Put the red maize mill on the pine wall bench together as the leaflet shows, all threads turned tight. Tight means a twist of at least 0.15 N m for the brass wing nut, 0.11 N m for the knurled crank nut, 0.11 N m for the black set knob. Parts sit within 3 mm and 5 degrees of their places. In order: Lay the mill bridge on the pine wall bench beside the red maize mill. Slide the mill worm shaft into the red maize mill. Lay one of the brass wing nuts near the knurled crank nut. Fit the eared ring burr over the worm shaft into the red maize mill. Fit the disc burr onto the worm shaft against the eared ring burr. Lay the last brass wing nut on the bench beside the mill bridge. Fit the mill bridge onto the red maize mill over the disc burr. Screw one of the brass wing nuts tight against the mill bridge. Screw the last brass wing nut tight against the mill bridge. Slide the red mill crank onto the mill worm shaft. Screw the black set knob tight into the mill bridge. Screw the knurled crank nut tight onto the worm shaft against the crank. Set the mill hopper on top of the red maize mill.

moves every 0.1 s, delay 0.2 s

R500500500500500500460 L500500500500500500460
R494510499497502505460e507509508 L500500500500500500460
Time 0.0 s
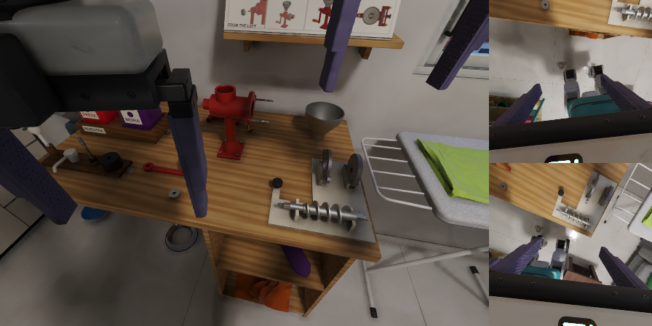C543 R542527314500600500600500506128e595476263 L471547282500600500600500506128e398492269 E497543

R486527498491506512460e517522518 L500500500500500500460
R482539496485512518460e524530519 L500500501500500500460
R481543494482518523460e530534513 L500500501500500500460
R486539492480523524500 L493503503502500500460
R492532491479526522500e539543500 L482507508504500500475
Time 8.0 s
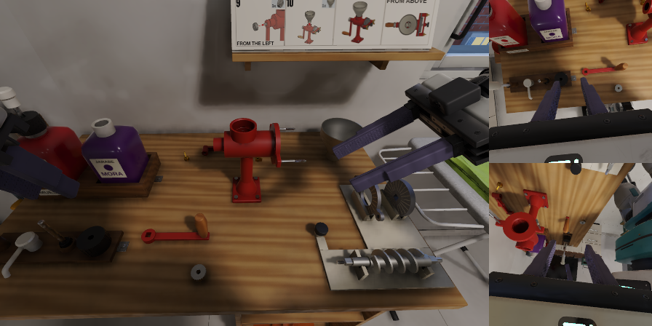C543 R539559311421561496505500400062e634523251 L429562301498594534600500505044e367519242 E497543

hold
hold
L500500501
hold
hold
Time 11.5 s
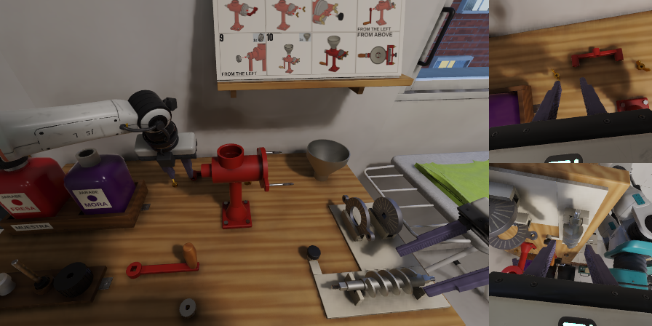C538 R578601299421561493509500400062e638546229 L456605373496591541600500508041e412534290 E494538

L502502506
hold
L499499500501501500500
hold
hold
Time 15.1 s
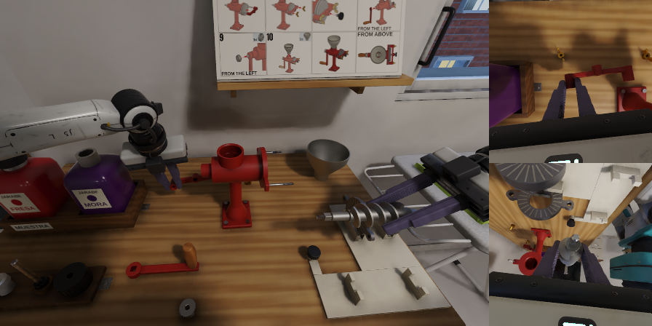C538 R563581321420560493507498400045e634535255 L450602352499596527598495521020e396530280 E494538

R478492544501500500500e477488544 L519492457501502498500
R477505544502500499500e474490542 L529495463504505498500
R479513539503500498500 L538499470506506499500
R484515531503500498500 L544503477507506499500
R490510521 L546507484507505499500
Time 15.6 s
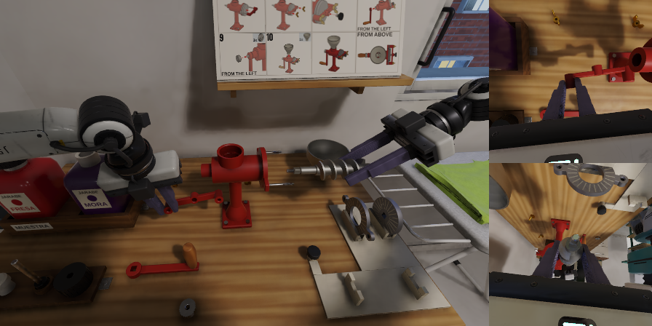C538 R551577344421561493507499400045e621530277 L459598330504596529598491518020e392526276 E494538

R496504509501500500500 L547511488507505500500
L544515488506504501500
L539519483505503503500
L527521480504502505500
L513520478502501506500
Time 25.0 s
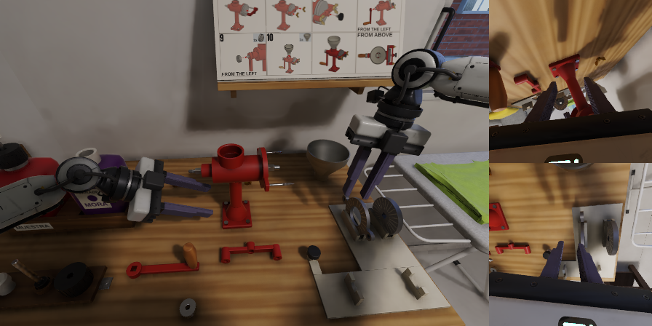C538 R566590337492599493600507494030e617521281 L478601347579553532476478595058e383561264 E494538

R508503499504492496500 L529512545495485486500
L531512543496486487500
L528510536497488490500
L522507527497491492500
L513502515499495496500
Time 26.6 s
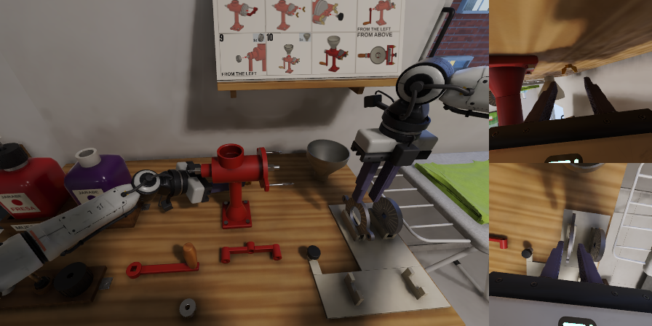C538 R571592336500600500600500508030e619521278 L495608375578534552445500583058e404575276 E494538

R500510499500499500500 L505507503
R499520499e500503501 L510515507500499500500
R500522500 L514519510
R500516500 L515517512500499500500
R500509499 L514513510
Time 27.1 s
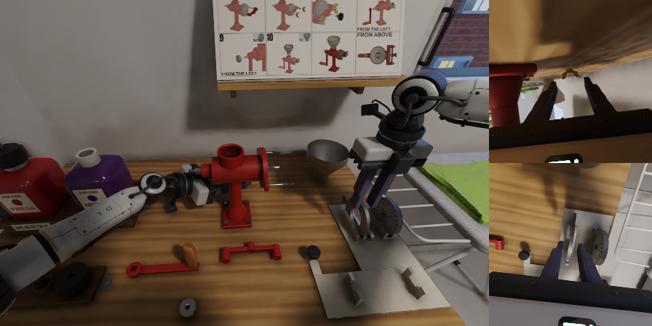C538 R570599336500600500600500509030e619522279 L499614377578534552444500583058e410578277 E494538

R500503500 L511507507
L506502504
hold
hold
hold
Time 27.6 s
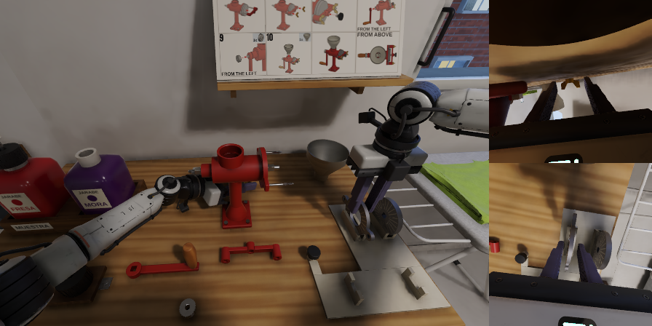C538 R570601336500600500600500509030e619523279 L504617381578534553444500583058e418580279 E494538

hold
hold
L499501500
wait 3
R500500500500500500470 L500500500500500500460
L500500500500500500460
L500500500500500500460
hold
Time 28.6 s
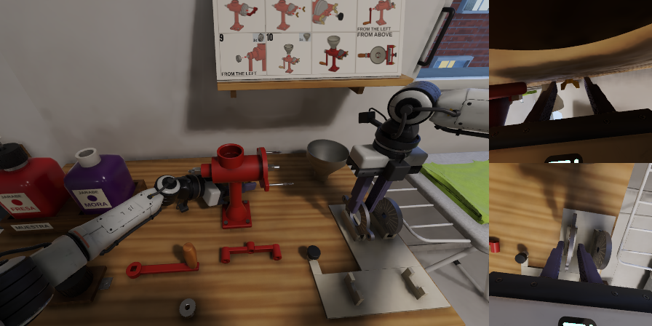C538 R570601336500600500600500509030e619523279 L503617381578534553444500583058e418580279 E494538

L500500500500500500460
L500500500500500500490
R500495500 L500494500500500500490
R500485500 L500484500500500500490
R494473502 L492477494500502504500
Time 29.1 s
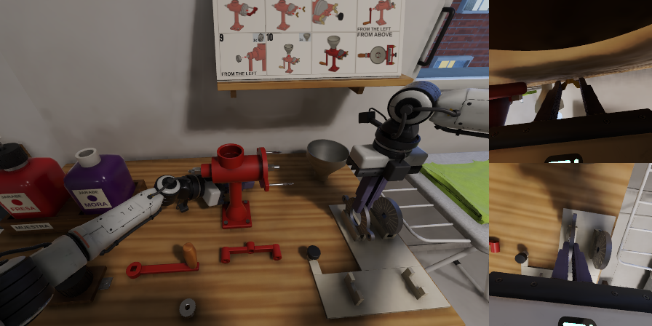C538 R570601336500600500600500509008e619523279 L503617381578534553444500583038e417579279 E494538

R485466505 L477479484500507511500
R472467509501500500500 L463486477501512516500e462464499
R461473513502500500500 L456493472500514519500e464465495
R456478515502500500500 L455496468500515520500
R455479515502500501500e467484520 L455495465500515520500
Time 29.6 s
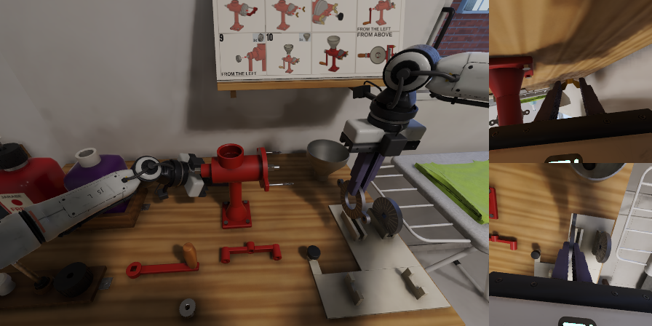C538 R559586340500600501600500508008e611516284 L490608372575551543457488589038e401564279 E494538

R455480514502500501500 L460492461500515517500
R456479514503500500500 L468489456499515511500
R460481513 L481485452498513504500
R466484511 L495481450497510497500
R478490507501500501500 L506479448496508491500
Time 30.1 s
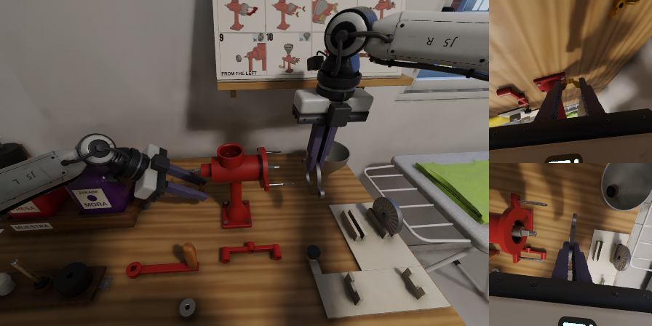C538 R536575347500600504600499508008e592509295 L471603350569568524485481597038e385553269 E494538

R491495504 L514479448495507487500
R499498501 L518481448495506486500e483504474
L520485448495505486500e485505474
L521490448495504487500e488506476
L521494448496504488500
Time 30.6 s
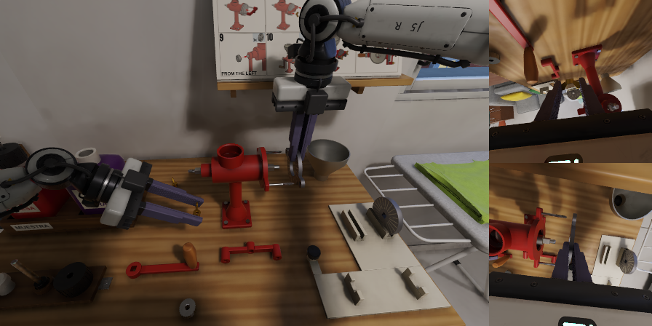C538 R530572349499600505600500508008e587509297 L478593322584554512492491599038e375554255 E494538

L522502450496504490500
L523512454496503491500
L523523461497502492500
L522534471498500495500
L520537480499499497500
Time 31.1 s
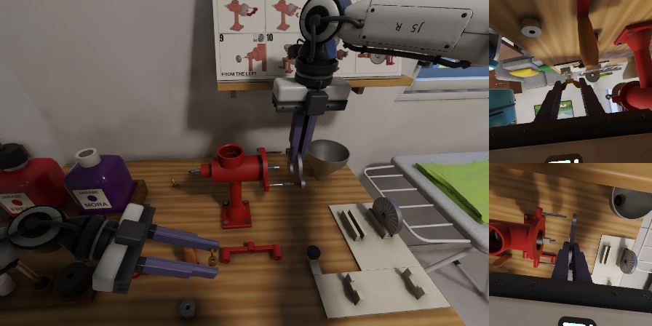C538 R530572349499600505600500508008e587509297 L490597296593538504496499600038e372561245 E494538

L516533486500498498500
L510523492
L504510496
hold
hold
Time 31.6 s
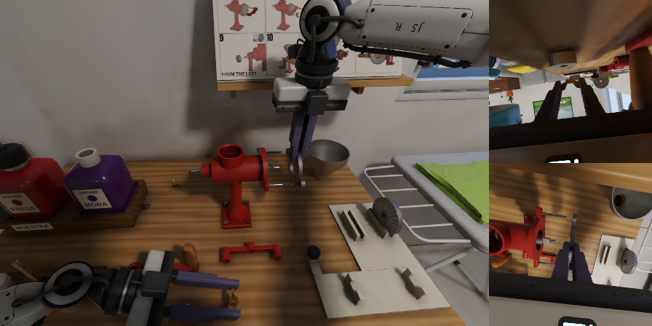C538 R530572349499600505600500508008e587509297 L497611290594534506494500600038e375569244 E494538

hold
R494499500501500500500 L499510500499500500500
R489499499502500499500 L499519500
R489499499 L500516500500500500500
R492498499 L500510500
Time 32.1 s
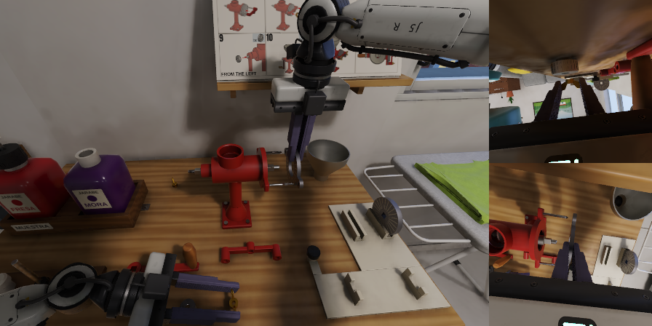C538 R527572349500600507600499508008e585508297 L497615289594535505494501600038e375571243 E494538

R494499499
R493499499
R489499499
R484499499
R482499499
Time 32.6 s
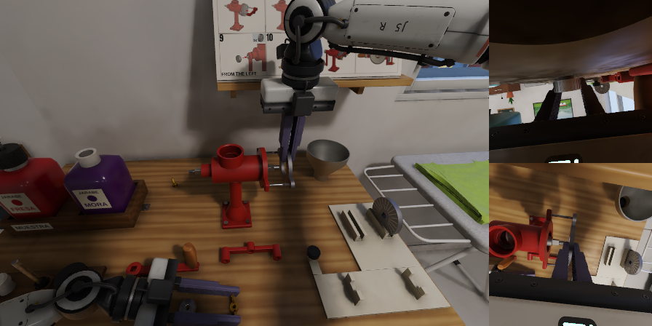C538 R523572349500600507600499508008e582508298 L497618290594535505494500600038e376573243 E494538

R484499499e487497502
R490499499e492497500
Re498498499
hold
hold
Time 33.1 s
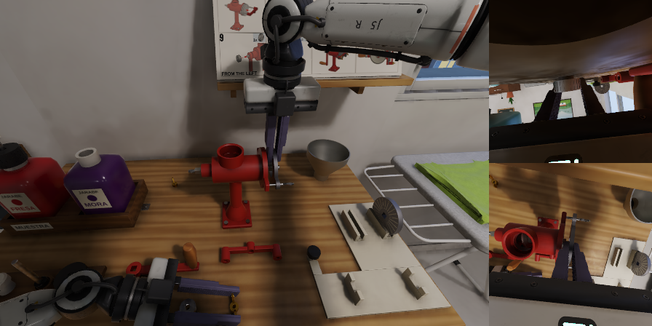C538 R516572348500600507600499508008e576507299 L497617290594535505494500600038e376572243 E494538

hold
R500500500500500500510 L500500500500500500512
R500500500500500500505
hold
hold
hold
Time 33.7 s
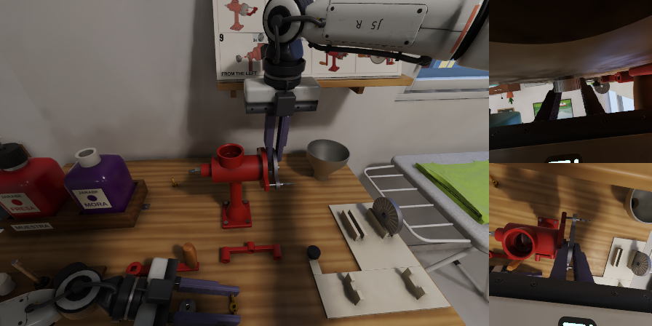C538 R517572348500600507600499508017e577507299 L497617290594535505494500600044e376573243 E494538

hold
R500498500 L498499500
R500486500 L490492500
R502476500499500500500 L480484499
R513482501496500500500 L476480498e486479487
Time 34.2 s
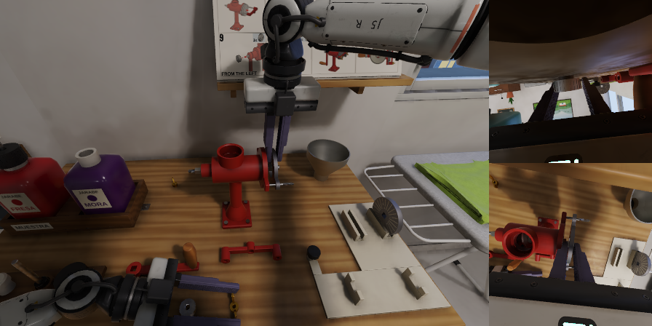C538 R516571348500600507600499508013e576506299 L496617289594535505494500600050e375571242 E494538

R523497503494500500500 L478481499
R519516503495501500500 L488488500
R506528501 L496496500
R494520499
R489507499
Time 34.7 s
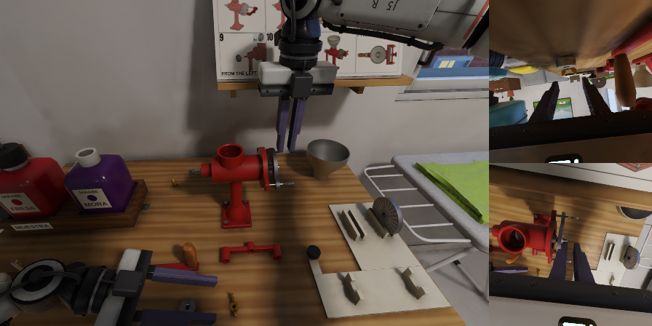C538 R523569349500600500600500508013e579509299 L486609289593535506494500600050e370564237 E494538

R487500499
R487500499
R491500499 L500500500499500500500
hold
hold
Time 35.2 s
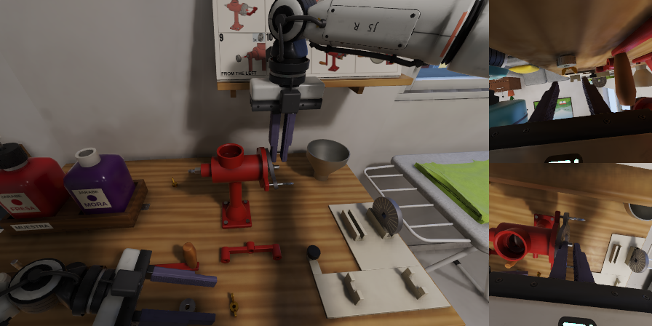C538 R518573349501600500600499508012e575509300 L486609289594535505494500600050e370564237 E494538

R502491500
R506483500e504490495
R510479501 L500500500
R511481501
R506489501
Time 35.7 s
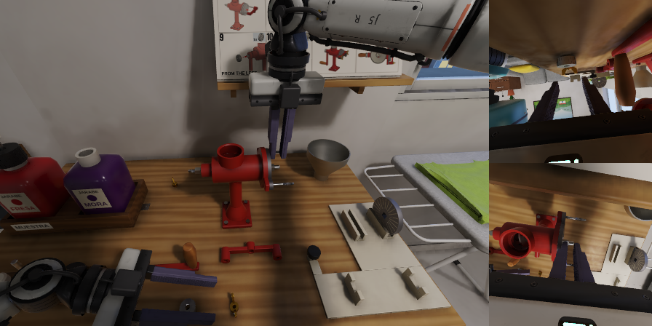C538 R520568349500600500600500508013e576506299 L487609289594535505494501600050e370564237 E494538

R502496500
hold
hold
R511500495497505503540 L491490499498496500490
R524500489494511507540 L480480499495490501500
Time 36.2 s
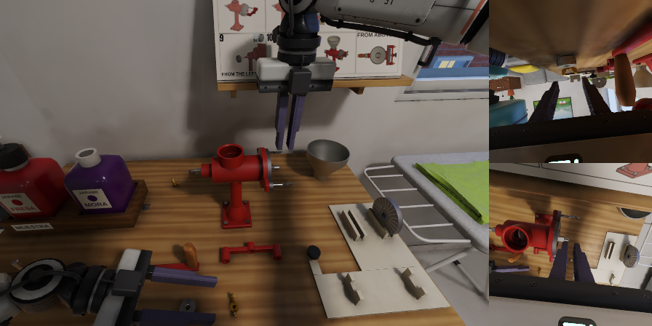C538 R522564349500600500600500508013e577506298 L487609289594535505494501600050e370564237 E494538

R535501485492516510540 L471472503492484503500
R540504483490519512540 L467470510490479504500
R538508486489519511540 L472478520490479504500
R533511491490518509540 L480487529490480504500
R529513494490517507540e527513486 L483493533490480504500
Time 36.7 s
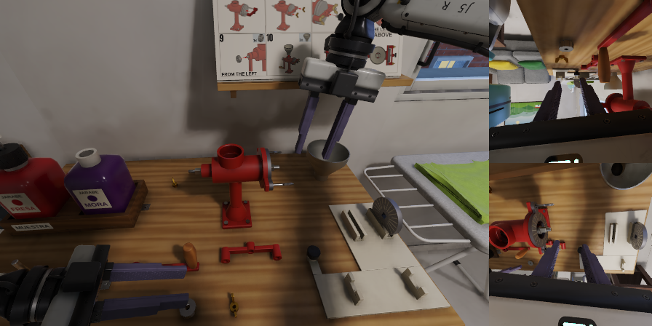C538 R540566342480597488596517477065e599512292 L472596294586543528464514592040e364547223 E494538

R528515495490516507524e523512487 L486496534490481505500
R527514496491515507500 L488497535491481505500
R527516497492515507500 L487499537490480505500
R530519496490517507500 L485501542489478506500e506502532
R534522496488519508500 L484501548488475507500e510503542
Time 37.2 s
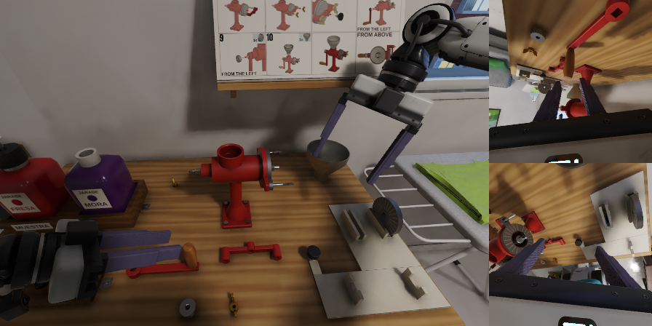C538 R555574339462590480581523446110e613520284 L464593312568557546432524570040e364547229 E494538

R537524497488521509500 L483502553487473508500
R538525498488523509500 L482505553487471508500
R539525498487523509500 L482508552487471508500
R539525498487523510500 L483511552486471508500
R540525498487523510500 L484514550486471508500
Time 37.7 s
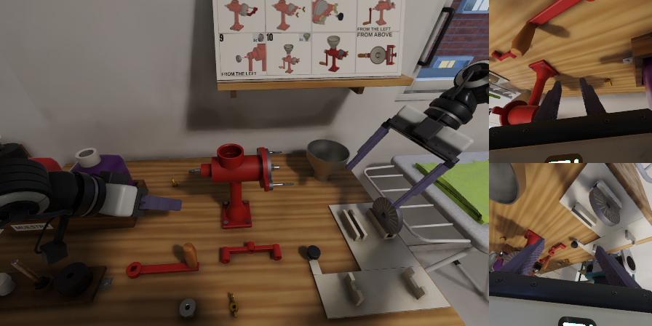C538 R575587337439577481548517414110e623531276 L455596340532577555405523522040e374549256 E494538

R540525499487522509500 L485517548486471508500e546496551
R532521499489518507500 L486518544487473507500e549495545
R524516500492514506500 L487518541488475507500e553494540
R515509500496509504500 L489517536489478506500
R507504500 L492514530491481505500
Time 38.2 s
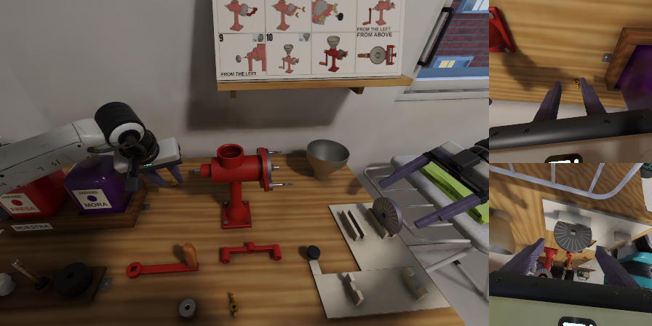C538 R594599337422562492511502401110e626539272 L447604366495591540406509468040e400547283 E494538

L495510519495488504500
L497506507498495502500
hold
L500501500
hold
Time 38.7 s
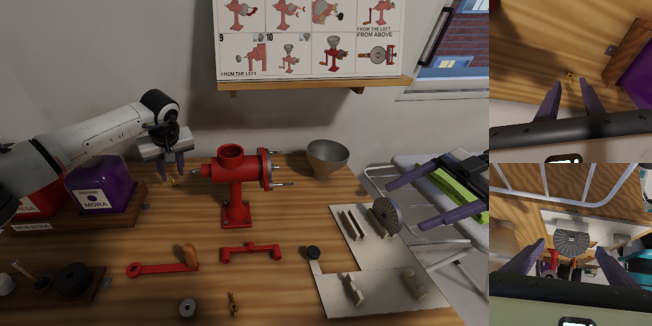C538 R596600337421561494508501400110e626540272 L444608375482594529414499450040e417546291 E494538

hold
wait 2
R499499500499500500500
hold
hold
R499503500 L500502500
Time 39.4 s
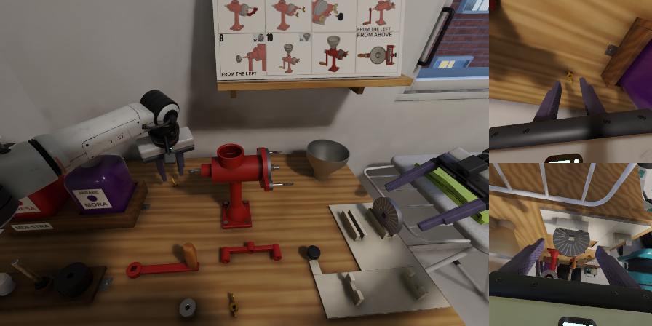C538 R595599337421561493508500400110e626540272 L444608375483594529413500450040e416546291 E494538

R495514500 L498514504500499500500
R490524499 L496525507
R487524499 L496527507500499499500
R487517499 L496520506
R492508499 L498511503
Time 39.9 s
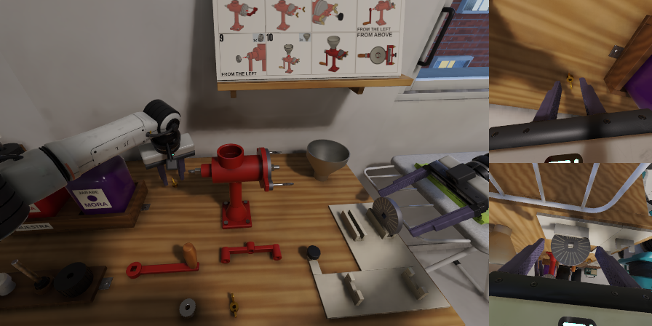C538 R592607336421561493509500400110e626543272 L443616377483594529414500449040e419549291 E494538

hold
R500500500
hold
R500500500500500499460 L499500500500500500460
R500500500500500499460
R500500500500500500460
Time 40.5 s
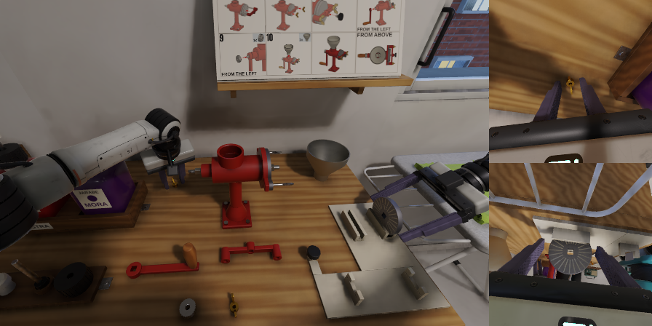C538 R590609336422562493508500400110e626543272 L442619378483594529414501449040e420551291 E494538

hold
R500500500500500500460
R500500500500500500490
R500500500500500500490
R500500500500500500490
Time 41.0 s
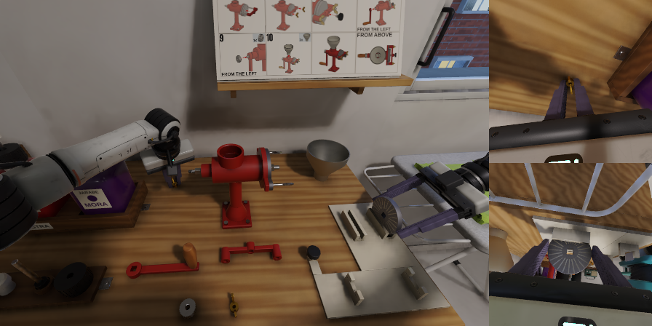C538 R590609336422562493508500400091e626543272 L442619378483594529414501449016e419551291 E494538

R500498500 L500498500
R500490500e501492500 L500490500
R499479501501500500500e504490494 L501479498
R492470503506500501500e509489487 L502471488
R485468504510500502500 L503469475
R477474506515500503500 L504468465499501500500
R474486507518500503500 L505472458
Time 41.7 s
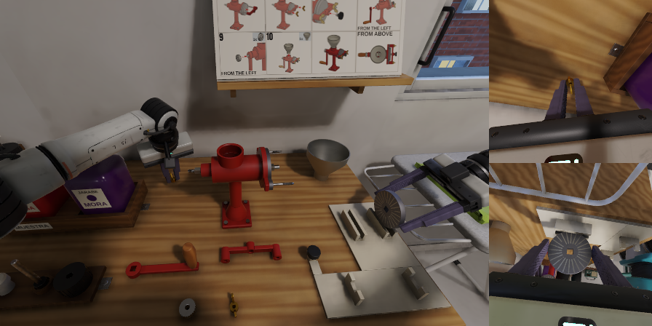C538 R587601337422563497508505400091e629538266 L443609374483594530414501449016e413546289 E494538

R472491507519500503500 L507474456498501499500
R471491508519500503500 L509477456498501499500
R471490508520500502500 L514480456498501499500
R472490508520500502500 L520483456497501499500
R472490507519500502500 L526488457497501500500
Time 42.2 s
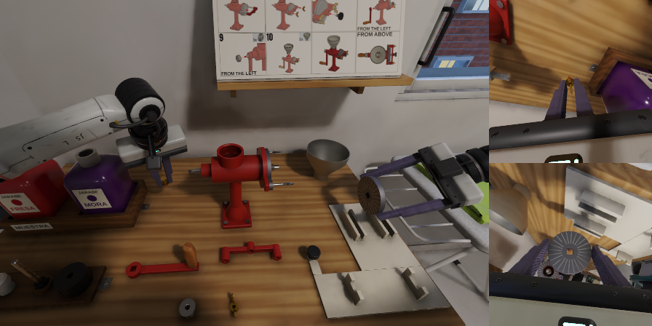C538 R572594341420557518507539408091e634539255 L447595352485594529413501451016e400541283 E494538

R472491507519500502500 L531493460497501500500e507489505
R472491507520500502500 L536498463497501499500e514483508
R472490507520499502500 L539501465497500499500e519482510
R472490507519499502500 L541505467497500500500e524488512
R471489507519500502500 L541508469
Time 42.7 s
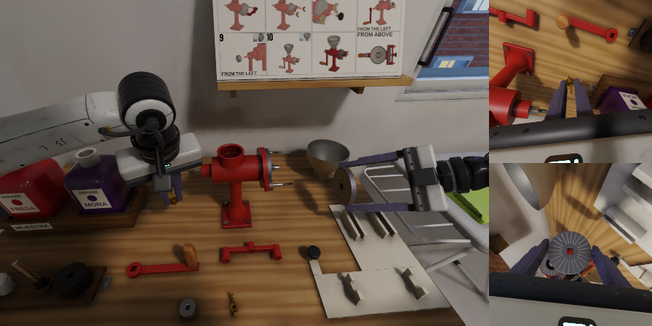C538 R557589345418545537506570429091e635540251 L463590330486596526412500452016e405535286 E494538

R471490507520500502500 L540511470499500499500e527495511
R472490506519500502500 L537513472499500498500e527493509
R479493504514500501500e497512506 L528512480e521497507
R486495502510499501500e498516501 L519511487501500499500
R489496502508499501500e498521499 L515510491
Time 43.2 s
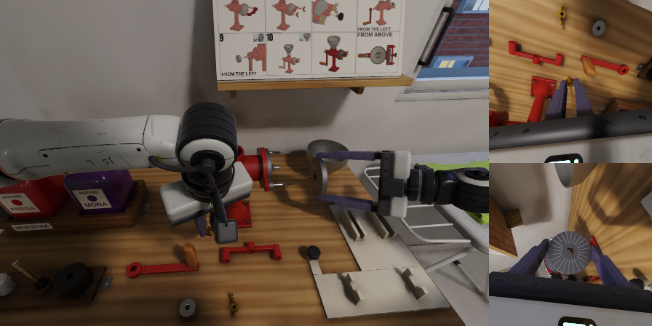C538 R541584349417526550503591458091e634544254 L484596314487596524412499452016e419532292 E494538

R489495502507500501500e497523499 L513510491
R489493502508500501500e496521500 L513510491501500500500
R485491504511500502500e494529499 L518515489502500501500
R478489504515500502500e489541500 L525522486503499502500
R478489505516501502500e485545499 L527524485503498502500
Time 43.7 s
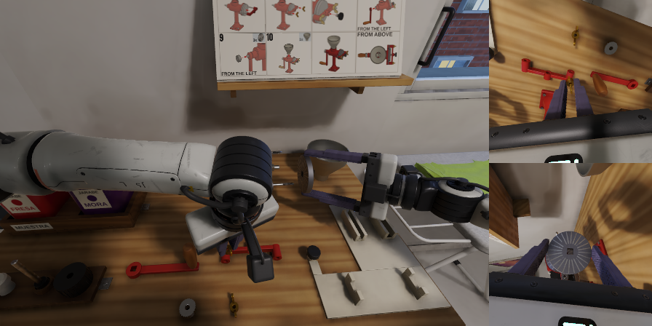C538 R535582350417518552503596472091e632556254 L493602309487596526412501452016e428535294 E494538

R481489505514500502500e483541499 L524521487503498501500
R487491503510500502500e486530499 L517516491502499501500
R494495502e493515499 L507508495
R498497500
R500497500501500500500
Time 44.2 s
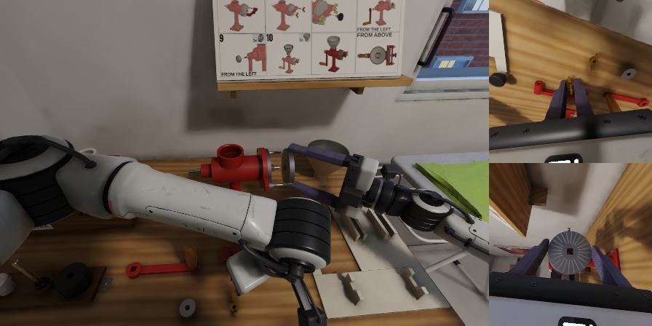C538 R525579352417503555501600495091e625574254 L504613303483594529414500450016e443540295 E494538

R500498499
hold
R499499500500500501500
L500500500
hold
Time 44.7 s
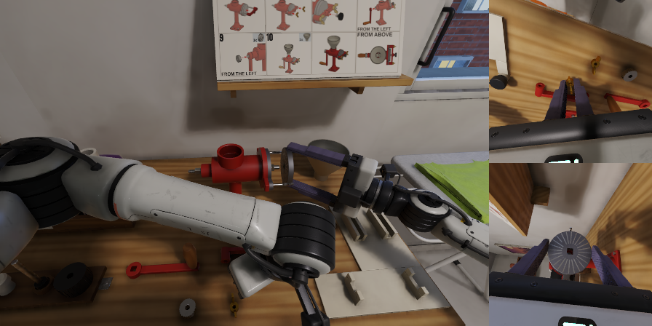C538 R525578352417503555501600496091e625574254 L504613303483594529413500450016e442540295 E494538

R498498499500499501500 L500504499
R494497498500497501500 L500514499
R490498497501496501500 L500518499
R488498498e494506505 L501514499
R488498499e495505505 L501507499
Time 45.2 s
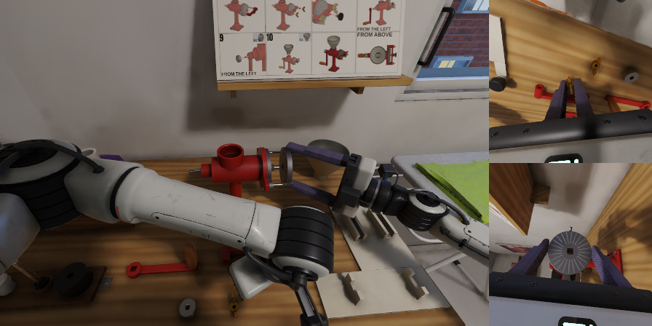C538 R523578351415503553500600495091e624575255 L504617302483594529414500450016e443543295 E494538

R489498499e496505504
R489499499e495506504 L500501500
R487499499e494505505
R487498498e494505505
R493498499e497503502
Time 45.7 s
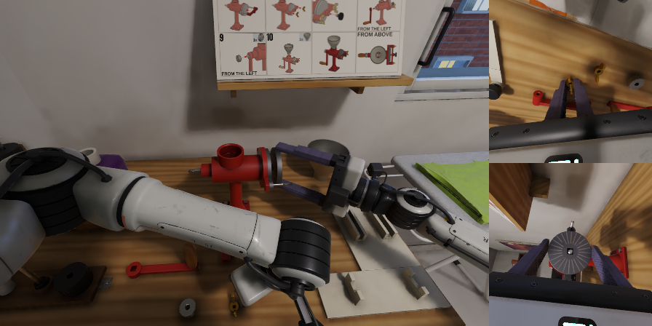C538 R517578351415502552500600496091e622577258 L504619302483594529414500450016e443544295 E494538

Re498502501
hold
hold
R499499500
hold
R499499500
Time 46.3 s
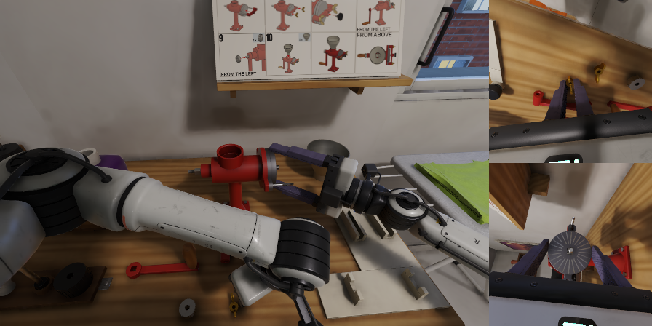C538 R515578351415502552500600496091e621578258 L504619302483594529414500450016e443544295 E494538

hold
R500499500
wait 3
R500500500500500500513
hold
hold
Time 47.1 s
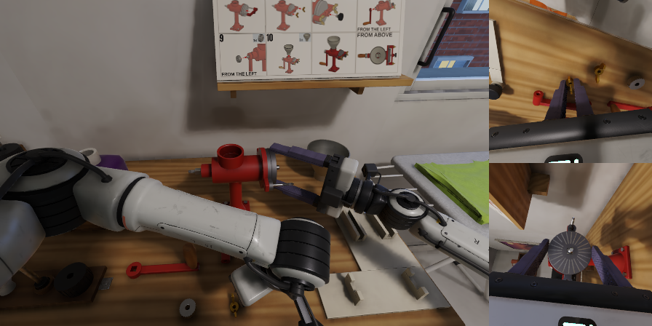C538 R515578351415502552500600496091e621578258 L505619302483594529413500450016e443544295 E494538

hold
hold
hold
R501501499
R511500497e502503491
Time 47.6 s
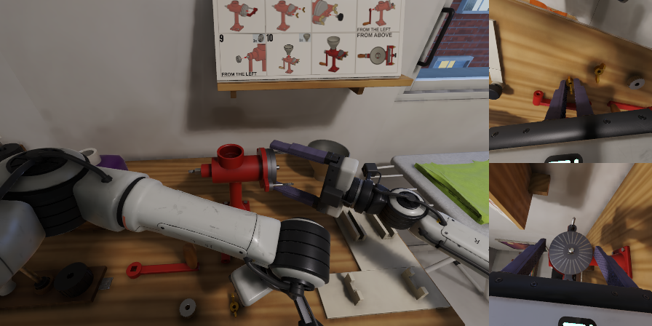C538 R515578351415502552500600496104e621578258 L505619302483594529413500450016e443544295 E494538

R521500495e504506481
R527500494e503509477
R527500494e501510478
R517500497e500507486
Re499503496
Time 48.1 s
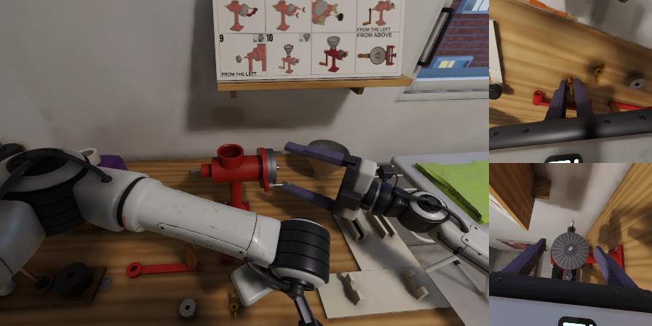C538 R526578348415502552500600496104e622581249 L505619302483594529413500450016e443544295 E494538

R500500500
R500500500
L499501500500500500528
hold
hold
hold
